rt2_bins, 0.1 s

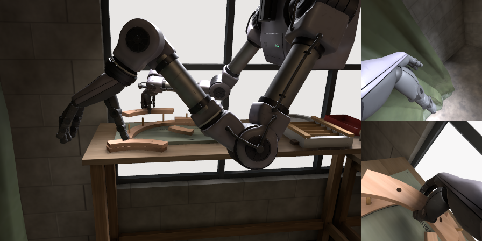R 549 -541 122, -1 0 -100, 47 -88 0, 44, tips 15 16 124, 23 75 125, 5 75 125, -13 74 122, -33 69 109. L 529 328 292, 0 0 -100, -100 0 0, 96, tips 15 12 123, 26 -105 124, 5 -106 125, -16 -106 122, -40 -102 103. Base. Camera 340 886 493, 2 -96 -29, -100 -2 1

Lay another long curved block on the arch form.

0 125 110 125 128 127 138 178 128 128 128 128 128 128 128 128 128 128 128 128 128 128 128 128 128 128 128 128 128 0 128 128 128 128 128 128 128 128 128 128 128 128 128 128 128 128 128 128
